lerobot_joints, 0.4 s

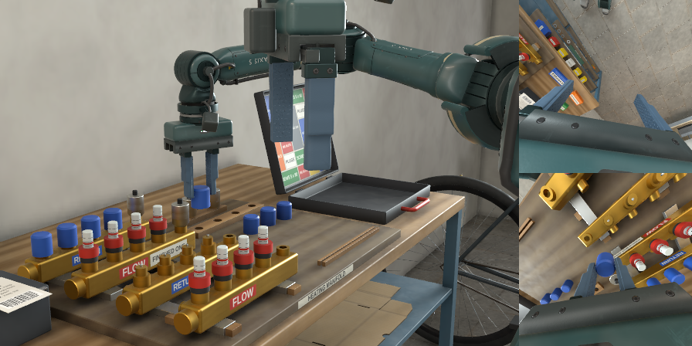R joints 110 54 -115 80 -77 84 -88, 519 -377 161, 0 0 -100, 94 34 -1, 33. L joints 134 33 -119 74 -55 98 -146, 504 230 362, 0 0 -100, 0 100 0, 110. Torso joints 422. Base. Camera 660 817 480, -20 -95 -24, -98 20 0
{"right_j1.pos": 110.2, "right_j2.pos": 54.5, "right_j3.pos": -115.0, "right_j4.pos": 79.8, "right_j5.pos": -77.2, "right_j6.pos": 84.3, "right_j7.pos": -87.6, "right_grip.pos": 30, "left_j1.pos": 133.9, "left_j2.pos": 33.0, "left_j3.pos": -118.9, "left_j4.pos": 74.3, "left_j5.pos": -55.3, "left_j6.pos": 98.0, "left_j7.pos": -145.6, "left_grip.pos": 100, "t1.pos": 421.8, "forward.pos": 0.0, "left.pos": 0.0, "turn_left.pos": 0.0}

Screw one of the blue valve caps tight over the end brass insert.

{"right_j1.pos": 104.9, "right_j2.pos": 39.0, "right_j3.pos": -109.3, "right_j4.pos": 68.5, "right_j5.pos": -75.6, "right_j6.pos": 85.4, "right_j7.pos": -118.9, "right_grip.pos": 22, "left_j1.pos": 133.9, "left_j2.pos": 33.0, "left_j3.pos": -118.9, "left_j4.pos": 74.2, "left_j5.pos": -55.3, "left_j6.pos": 98.0, "left_j7.pos": -145.6, "left_grip.pos": 100, "t1.pos": 421.8, "forward.pos": 0.0, "left.pos": 0.0, "turn_left.pos": 0.0}
